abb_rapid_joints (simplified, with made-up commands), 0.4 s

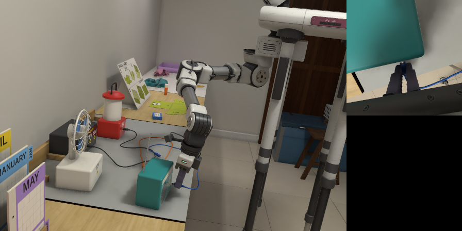R joints -47 92 -108 76 -94 78 -62, 346 605 830, 18 3 -98, 12 -99 -1, 10. Torso joints 667. Base. Camera 38 1588 1367, 33 -90 -28, -92 -37 11
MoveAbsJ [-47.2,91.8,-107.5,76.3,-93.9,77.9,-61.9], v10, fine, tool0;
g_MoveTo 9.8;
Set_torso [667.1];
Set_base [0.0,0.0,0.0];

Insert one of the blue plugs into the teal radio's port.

MoveAbsJ [-46.6,91.8,-107.5,75.8,-93.8,77.7,-62.9], v30, fine, tool0;
g_MoveTo 0.0;
Set_base [0.0,-0.1,0.0];
